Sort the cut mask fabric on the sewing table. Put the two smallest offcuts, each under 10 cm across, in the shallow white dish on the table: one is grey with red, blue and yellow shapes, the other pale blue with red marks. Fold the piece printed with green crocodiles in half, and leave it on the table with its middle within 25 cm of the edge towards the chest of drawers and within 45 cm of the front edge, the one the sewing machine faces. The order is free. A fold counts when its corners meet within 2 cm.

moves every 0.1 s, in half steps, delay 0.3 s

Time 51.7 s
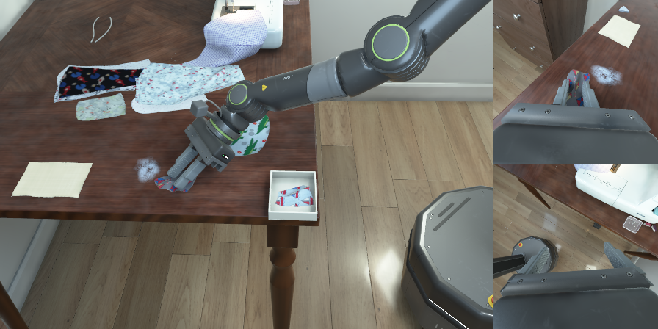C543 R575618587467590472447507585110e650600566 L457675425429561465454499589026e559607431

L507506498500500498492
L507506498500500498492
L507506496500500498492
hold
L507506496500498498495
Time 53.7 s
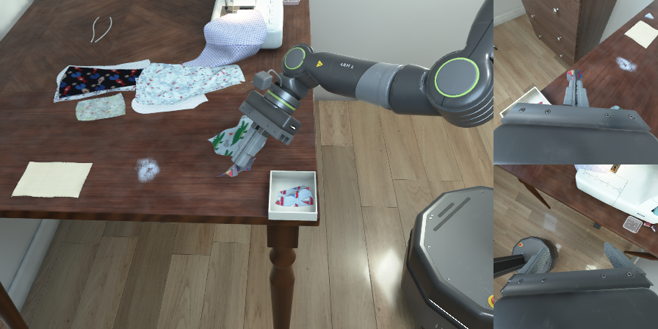C543 R575618587467590472447507585110e650600566 L495659419443567453436499576002e579605397

L574496484501484496500
L542498490
L516500496500496500500
hold
hold
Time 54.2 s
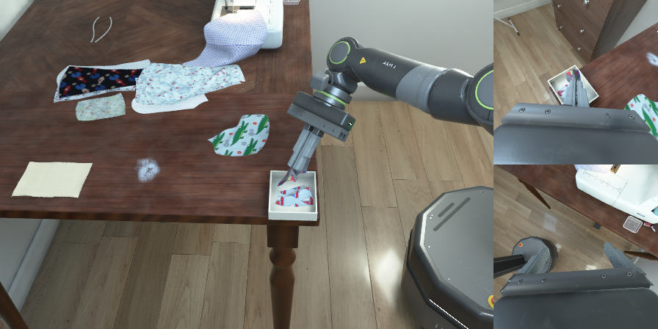C543 R576618587467590472447507585110e650600566 L517658415453570447425500566002e588603389

hold
hold
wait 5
L498510493
L493526486
L493540486
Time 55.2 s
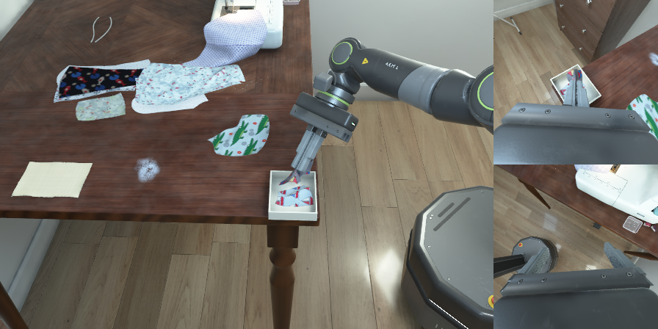C543 R575619587467590472447507585110e650600566 L518659415453570446425500566002e589603389

L494548490
L499540496
L502528499500500500528
L504514501
hold
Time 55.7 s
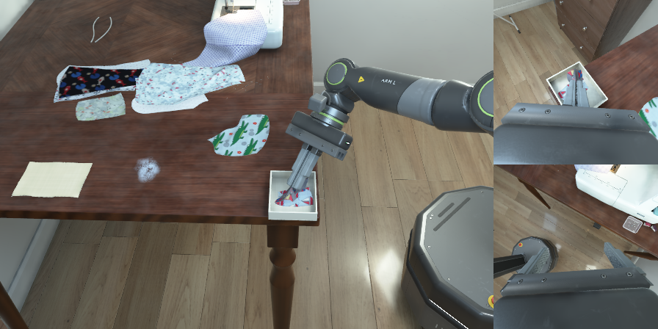C543 R575619587467590472447507585110e650600566 L516669412453570446424500566002e591608392

L504496501
L504496501
hold
L504498501
hold
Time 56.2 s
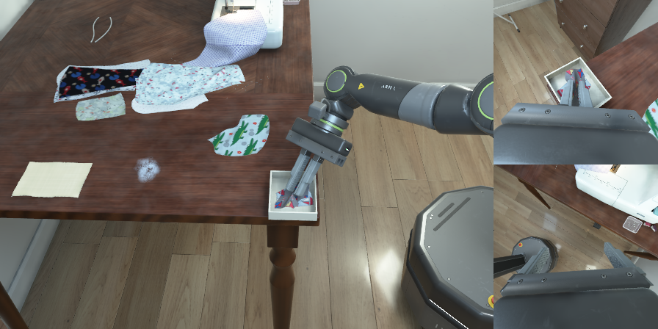C543 R575618587467590472447507585110e650600566 L516671412453570446424500566025e592610393

hold
L502496500
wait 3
L505478503
L508458508
L506442518
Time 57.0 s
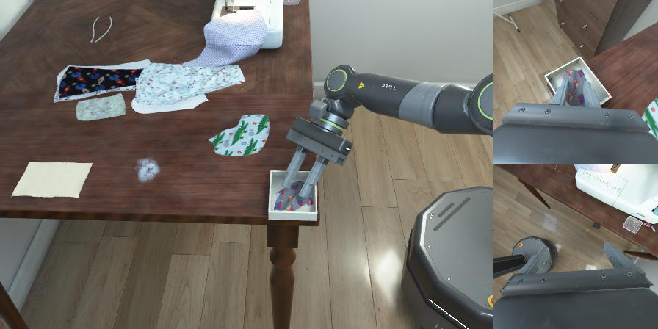C543 R575619587467590472447507585110e650600566 L516671412453570446424500566030e592610394

L500436533500496500505
L487452559500492500500
L474476578500488502509
L468490587498488501500
L467494589498488500512
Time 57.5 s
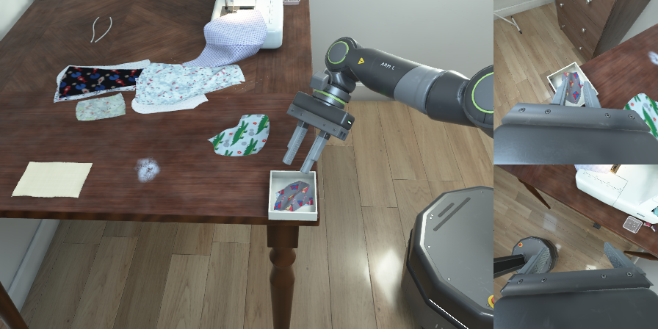C543 R576618586467590472447506585110e650600566 L515658421455570445423500563030e586608395

L469494589500488502500
L470492587500488502503
L470492587498488501500
L468494587498488501504
L469494589500488502500
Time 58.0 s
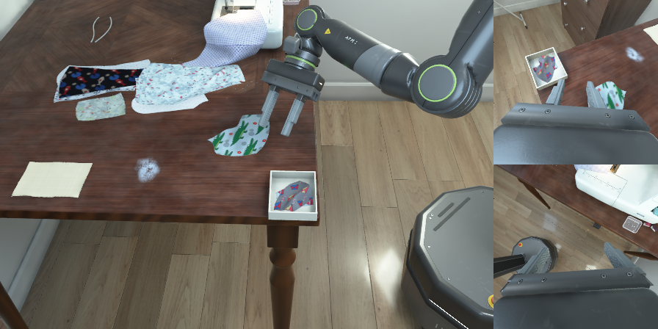C543 R575618587467590472447506585110e650600566 L504656448462569439415500553046e576619425

L470494587500488502500
L475494574500490500500
L482494557502494500500
L490494531
L500496508500500500503
